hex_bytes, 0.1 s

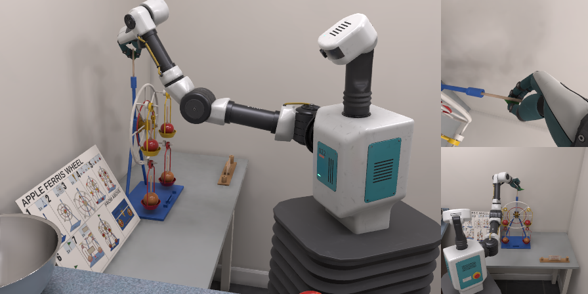R -284 196 1455, 9 71 70, -99 -2 15, 0, tips 15 40 124, 23 54 125, 6 54 125, -11 43 56, -22 42 51. Base. Camera 738, 1 34 94, 100 -4 0

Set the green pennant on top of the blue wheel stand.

814800816800800800FFF800800800800800800800800800800800800800800800800800800
